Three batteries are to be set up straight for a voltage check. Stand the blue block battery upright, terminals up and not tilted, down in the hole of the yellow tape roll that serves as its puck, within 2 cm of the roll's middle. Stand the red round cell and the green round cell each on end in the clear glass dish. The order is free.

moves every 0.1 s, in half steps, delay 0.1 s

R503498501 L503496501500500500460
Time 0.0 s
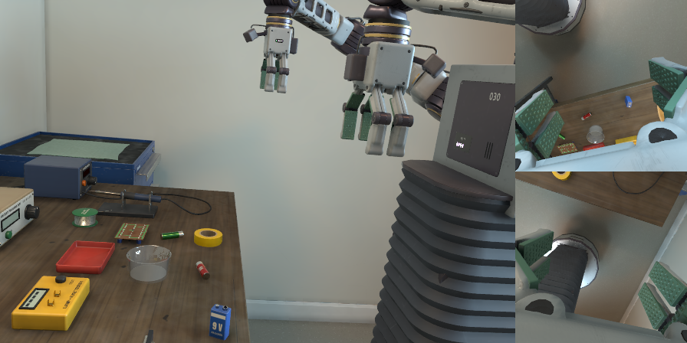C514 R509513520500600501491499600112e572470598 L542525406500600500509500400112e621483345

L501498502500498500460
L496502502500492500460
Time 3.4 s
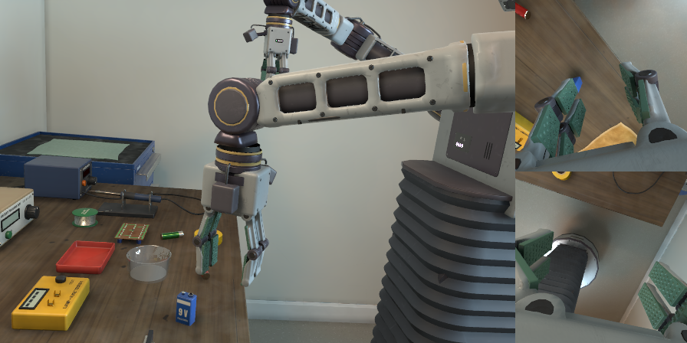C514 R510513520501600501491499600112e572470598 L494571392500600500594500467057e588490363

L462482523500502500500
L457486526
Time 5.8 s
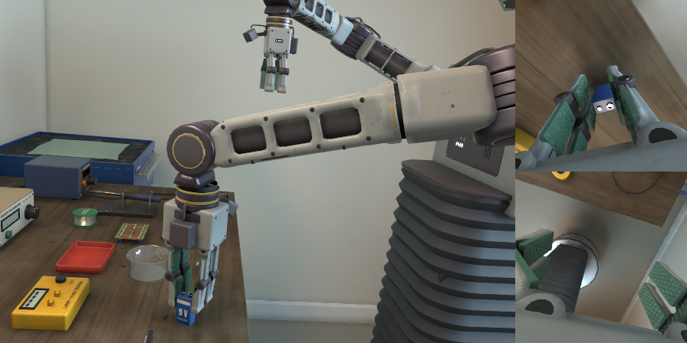C514 R510513520501600501491499600112e572470598 L481587398500600500594500465025e576500375

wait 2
L503490501
L504480503
L502464521500502500500
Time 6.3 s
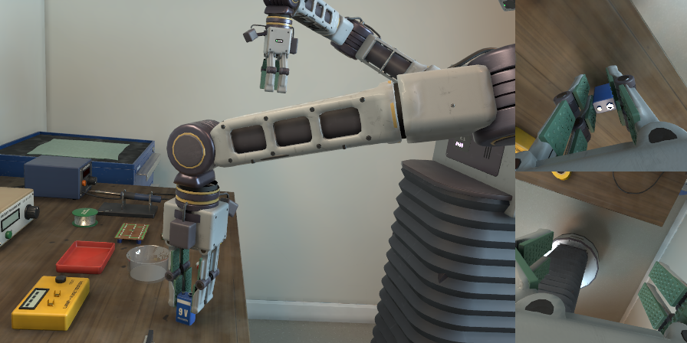C514 R509513520501600501491499600112e572470598 L481586398500600500594500465025e576499375

L499454547501504497500
L496464581501508497500e471490546
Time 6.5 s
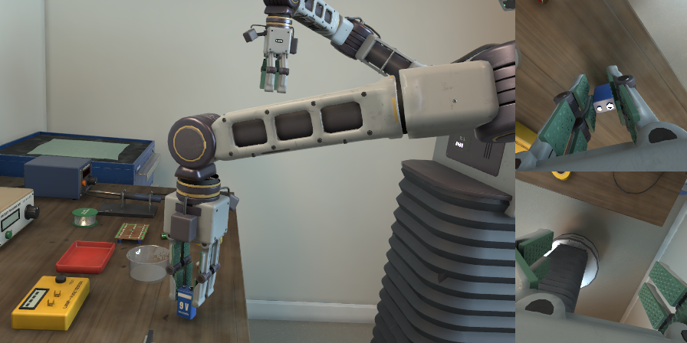C514 R510513520501600501491499600112e572470598 L481582401500600501593500464025e575497377

L494484604503510496500e463498561
L496494616503510496500e462508566
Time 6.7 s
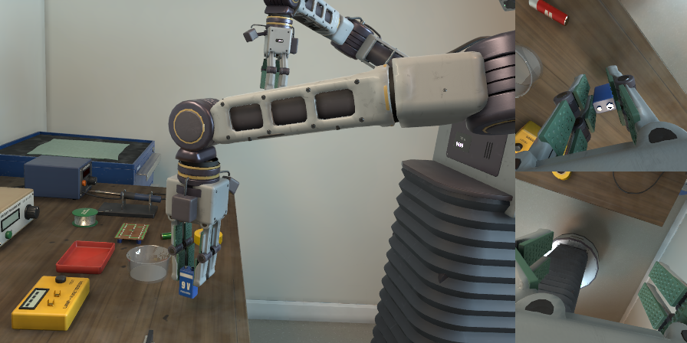C514 R510513520501600501491499600112e572470598 L480579411502600501592499461025e572496382

L498496617503510496500e465508569
L502496615502512499500
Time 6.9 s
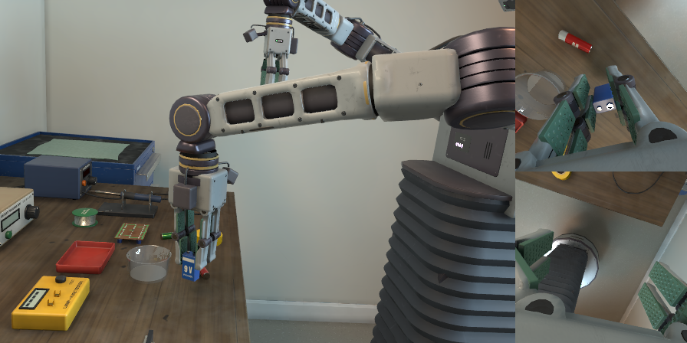C514 R509513520501600501491499600112e572470598 L479579424504600502590497458025e568497389

L505494614503512501500
L508492614501510502500
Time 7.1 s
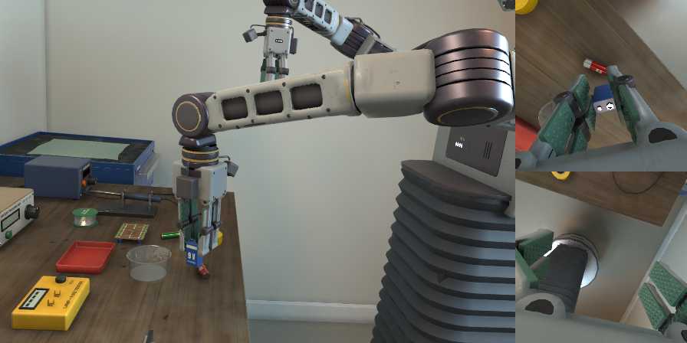C514 R509513520501600501491499600112e572470598 L479579437504600502588497453025e565497396

L511490615499510503500
L512488613499510503500
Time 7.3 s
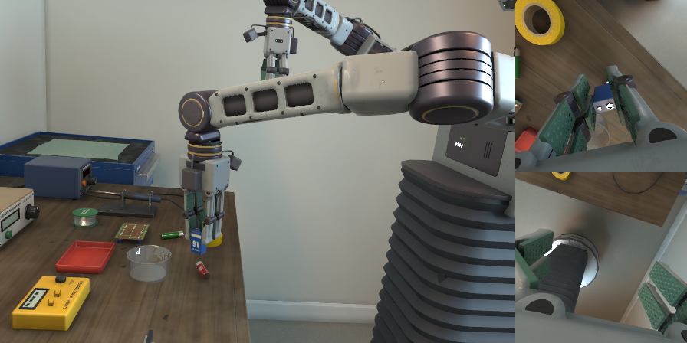C514 R510513520501600501491499600112e572470598 L480579450504600502587498450025e563497403

L514490605499510503500
L515496593500510504500
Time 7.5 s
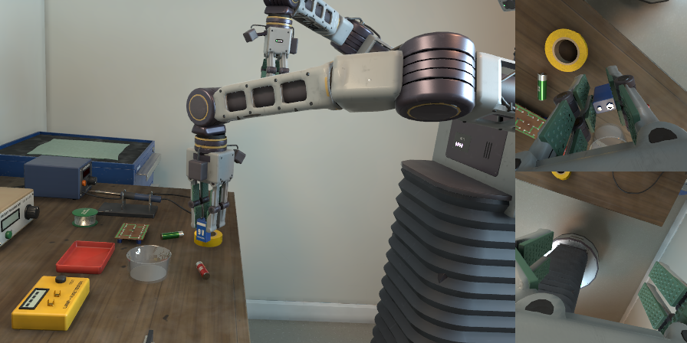C514 R510513520501600501491499600112e572470598 L481578462503600501585498447025e562497410

L513502574498508505500
L509508549500506504500
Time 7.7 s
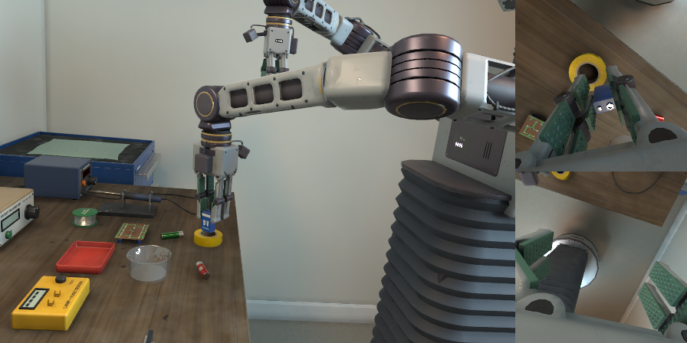C514 R509513520501600501491499600112e572470598 L482578472502600500582499443025e561498415

L506514526e496506529
L504510507e497508517
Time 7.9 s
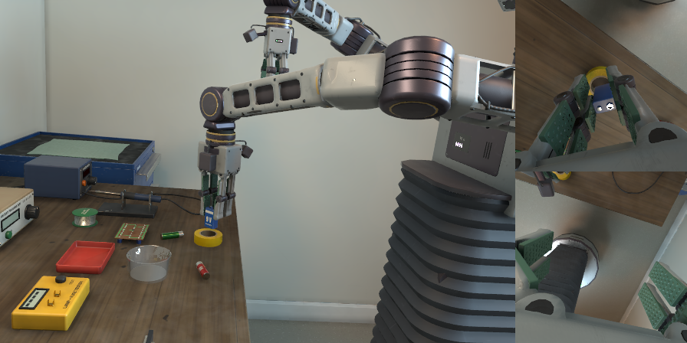C514 R510513520501600501491499600112e572470598 L482579477500600500581500442025e560498417

hold
hold
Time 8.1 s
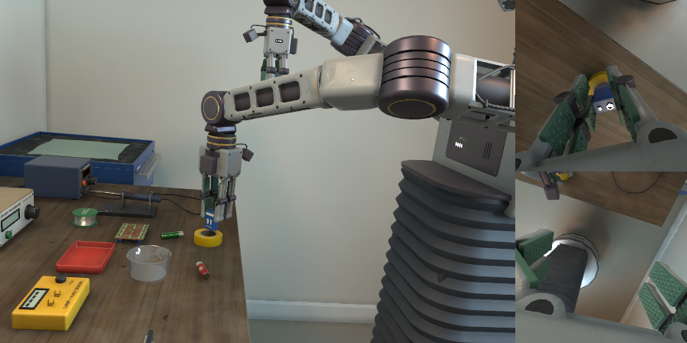C514 R509513520501600501491499600112e572470598 L482581477500600500581500442025e560498418

L504496498
hold
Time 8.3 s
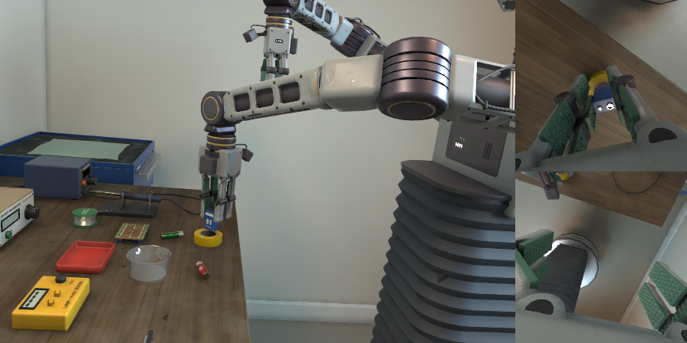C514 R510513520501600501491499600112e572470598 L482580477500600500581500442025e560498418

L504496498
L503498496
L499500494
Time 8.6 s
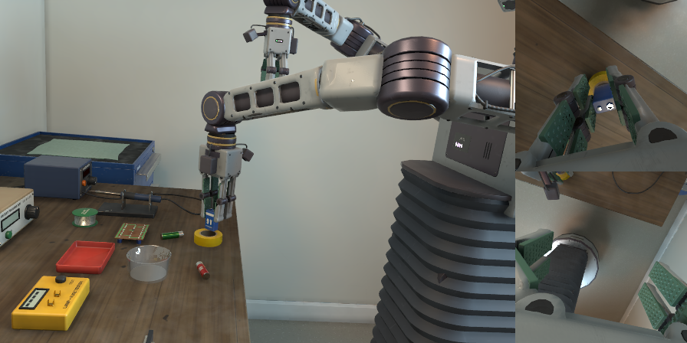C514 R509513520501600501491499600112e572470598 L482581477500600500581500442025e560498417

L497502490
L497502490
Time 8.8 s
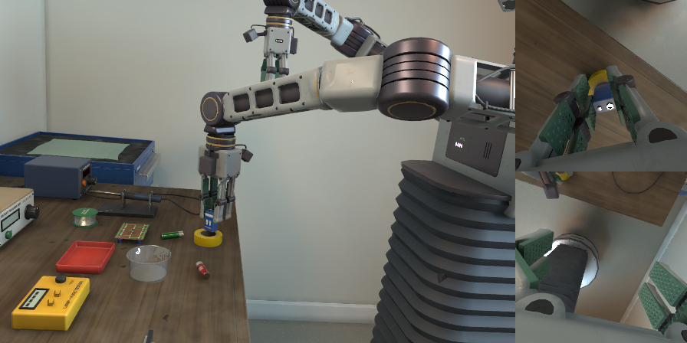C514 R509513520501600501491499600112e572470598 L482581477500600500581500442025e560499418

L497502490498500501500
L499504494
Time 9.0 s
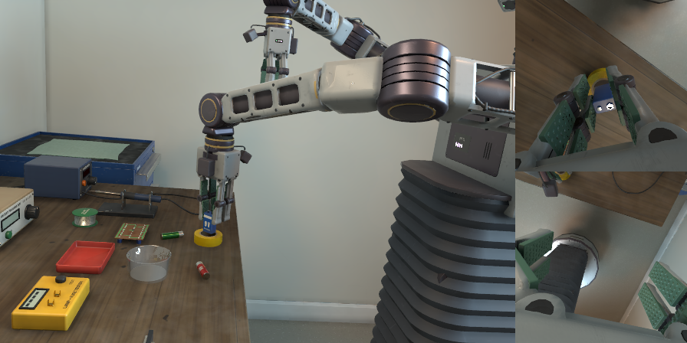C514 R509513520501600501491499600112e572470598 L481582476500600500581500442025e560499418

L503506496
L504508498
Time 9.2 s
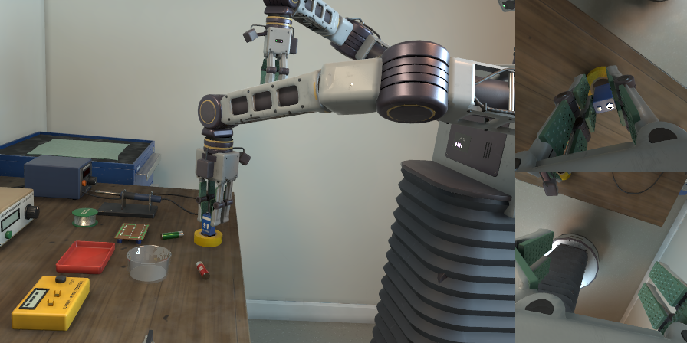C514 R509513520501600501491499600112e572470598 L481583475500600500581500442025e560500418

L504508498
L502508499
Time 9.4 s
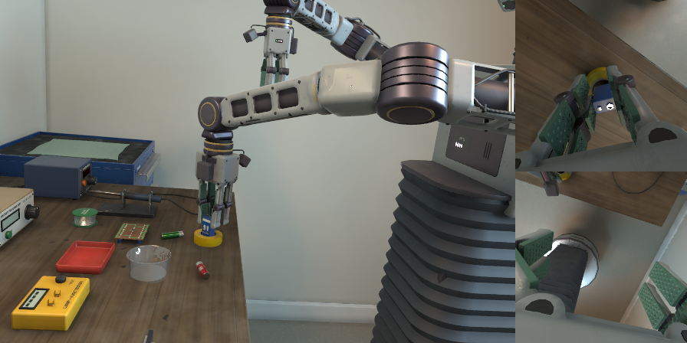C514 R509513520501600501491499600112e572470598 L481584475500600500581500442025e560500418

L502508499
L504508498
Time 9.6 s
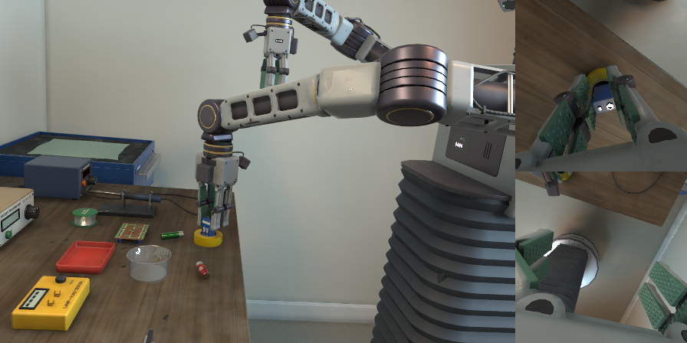C514 R509513520501600501491499600112e572470598 L481586476500600500581500442025e560501418

L503508496
L503508496
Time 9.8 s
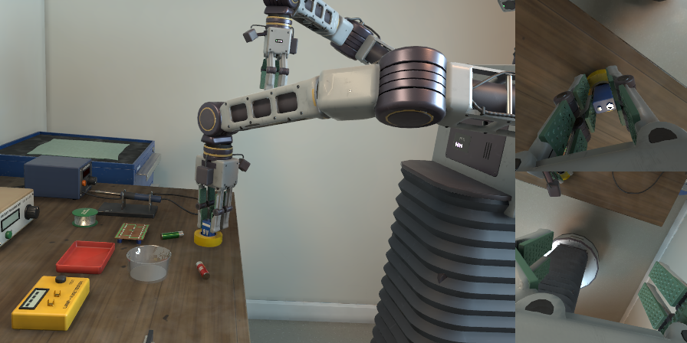C514 R509513520501600501491499600112e572470598 L481587475500600499581500442025e560502418

L504506498
L504496498
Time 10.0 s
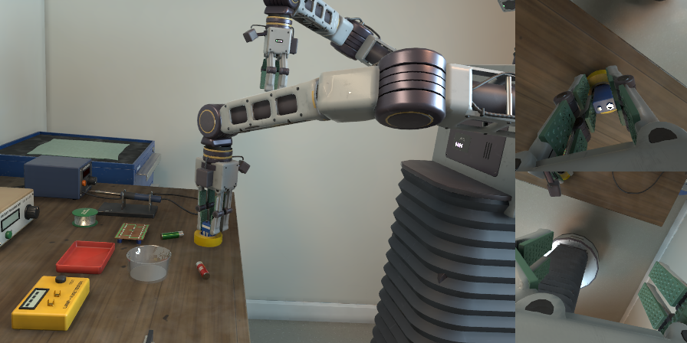C514 R510513520501600501491499600112e572470598 L481587475500600499581500442025e560502418

hold
hold
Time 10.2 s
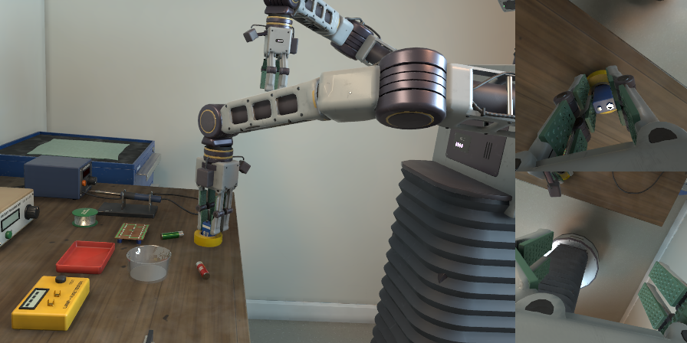C514 R509513520501600501491499600112e572470598 L481587475500600499581500442025e560502418

hold
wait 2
L502496499500500500517
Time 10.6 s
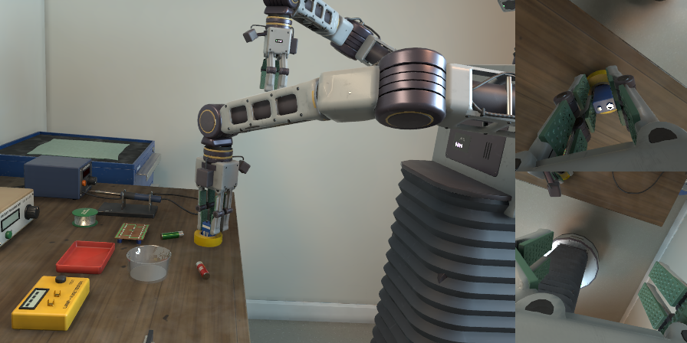C514 R509513520501600501491499600112e572470598 L481587475500600499581500442025e560502418

hold
hold
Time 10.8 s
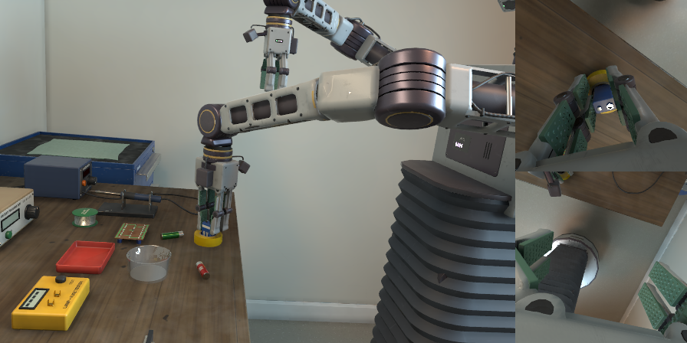C514 R509513520501600501491499600112e572470598 L481587476500600499581499442035e560502419

hold
hold
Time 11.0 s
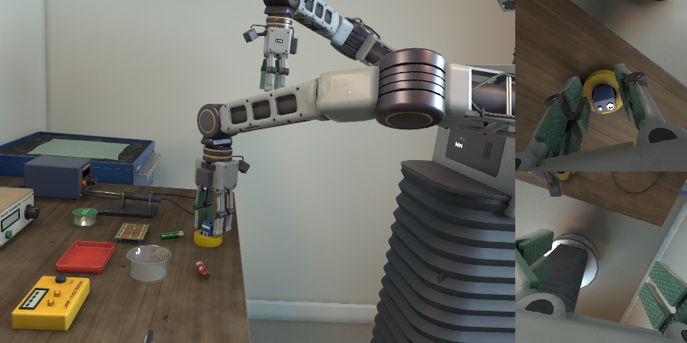C514 R509513520501600501491499600112e572470598 L481587476500600499581499442042e560502419

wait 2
L503488496
L503474496500500500497
L502454499
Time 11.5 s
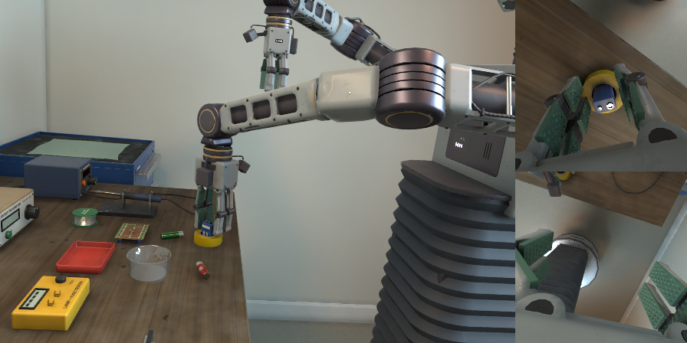C514 R509513520501600501491499600112e572470598 L481586475500600499581499442042e560501418

L500440500501502502500
L481440498498512505500
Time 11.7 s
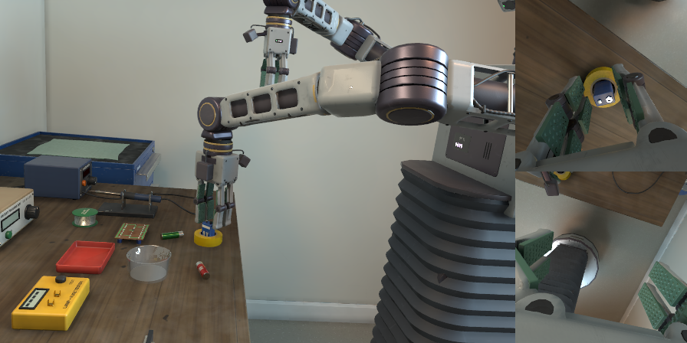C514 R509513520501600501491499600112e572470598 L481579476500600500581500441039e560498417

L459450498494524510500
L445474498488532513500
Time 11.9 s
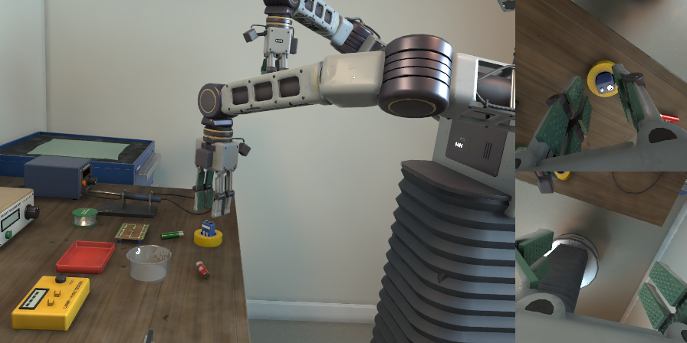C514 R510513520501600501491499600112e572470598 L478574475497600498577501437039e560497421

L437492496486536516500
L445506492487534518500
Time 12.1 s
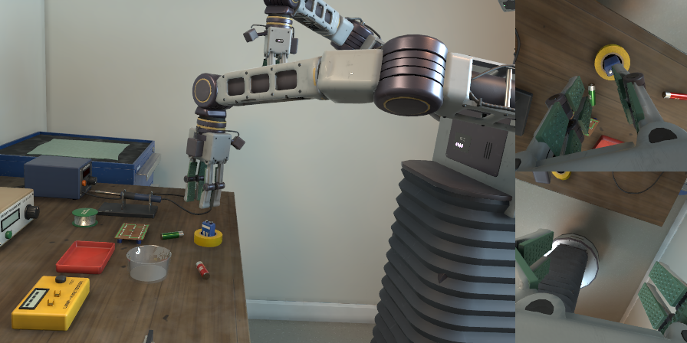C514 R509513520501600501491499600112e572470598 L469572475490599493566501425039e560499427

L456512488487530518500
L472516489490522512500
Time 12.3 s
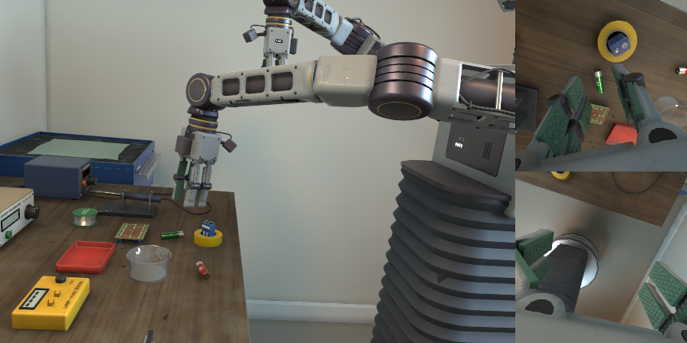C514 R509513520501600501491499600112e572470598 L464573475485598491559501419039e560501430

L485518492493514508500
L494512496496508506500
